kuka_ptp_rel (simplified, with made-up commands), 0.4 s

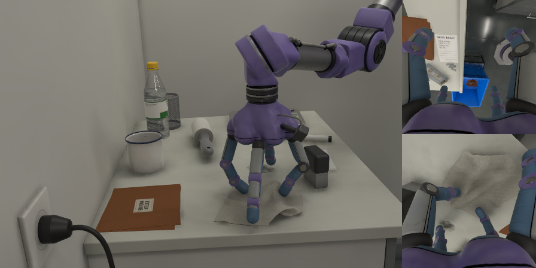R joints 42 8 59 50 -126 106, 708 -339 17, 0 0 -100, 42 -91 0, 57, tips 0 -40 177, 135 0 166, 0 37 177, -132 0 169. L joints 55 0 61 112 158 -158, 737 258 187, 0 0 -100, 0 -100 0, 195, tips 0 110 179, 110 0 179, 0 -110 179, -110 0 179. Camera 1394 99 408, -72 -62 -32, -64 77 -6

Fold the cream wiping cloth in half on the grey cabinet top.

R: PTP_REL {A1 -0.10, A2 0.06, A3 0.06, A4 0.03, A5 0.05, A6 -0.05}
R: GRIP(60.9)
R: SET_index({index_x 4.7, index_y 0.0, index_z -4.0})
R: SET_middle({middle_x 0.0, middle_y 1.2, middle_z 0.8})
R: SET_ring({ring_x -6.1, ring_y 0.0, ring_z -5.2})
